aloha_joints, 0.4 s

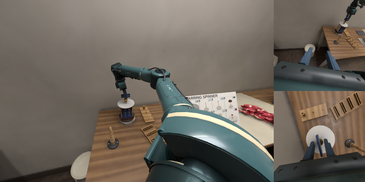R joints 103 58 -104 58 -93 100 132, 496 -540 1095, -15 -16 -97, -72 70 0, 31. L joints 42 32 -8 118 -101 92 -10, 468 144 1200, 40 -72 -56, -87 -49 1, 45. Torso joints 479. Base. Head -56 26. Camera 81 -76 1437, 50 -74 -45, -83 -56 0
[0.737, 0.566, -0.138, 2.066, -1.768, 1.613, -0.182, 0.41, 1.793, 1.009, -1.810, 1.006, -1.615, 1.742, 2.309, 0.28, 0.479, 0.000, 0.000, 0.000, -0.973, 0.462]

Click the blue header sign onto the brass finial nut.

[0.736, 0.566, -0.137, 2.066, -1.768, 1.613, -0.182, 0.41, 1.837, 0.979, -1.797, 0.970, -1.621, 1.801, 2.293, 0.28, 0.479, 0.000, 0.000, 0.000, -0.973, 0.462]
